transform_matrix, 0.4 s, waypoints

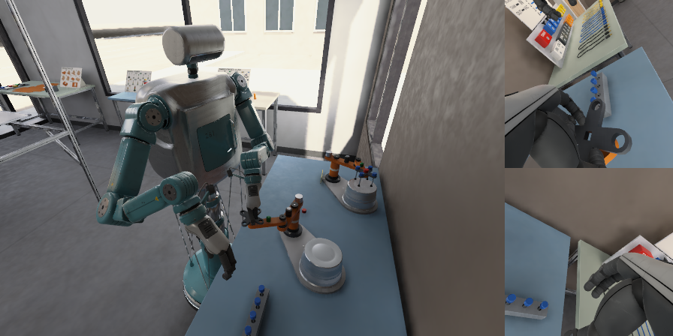R 450 -395 314, 0 0 -100, 98 -20 0, 59, tips 15 10 124, 21 84 125, 4 84 126. L 363 -122 204, 1 0 -100, -65 76 0, 23, tips 16 -20 106, 17 -73 107, 6 -45 63. Base. Camera 761 -677 852, -49 70 -53, 83 56 -3
right matrix: 0.205 0.979 0.003 0.450 0.979 -0.205 -0.001 -0.395 -0.001 0.003 -1.000 0.314; gripper: 0.059; thumb: 0.015 0.010 0.124; index: 0.021 0.084 0.125; middle: 0.004 0.084 0.126
left matrix: -0.756 -0.654 0.005 0.363 -0.654 0.756 -0.002 -0.122 -0.002 -0.005 -1.000 0.204; gripper: 0.023; thumb: 0.016 -0.020 0.106; index: 0.017 -0.073 0.107; middle: 0.006 -0.045 0.063
base: 0.000 0.000 0.000

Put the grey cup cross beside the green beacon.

right matrix: 0.205 0.979 0.003 0.450 0.979 -0.205 -0.001 -0.395 0.000 0.003 -1.000 0.314; thumb: 0.015 0.009 0.124; index: 0.021 0.083 0.125
left matrix: -0.756 -0.655 0.002 0.363 -0.655 0.755 -0.012 -0.121 0.007 -0.010 -1.000 0.201; gripper: 0.008; thumb: 0.017 -0.024 0.105; index: 0.018 -0.068 0.106; middle: 0.006 -0.044 0.064
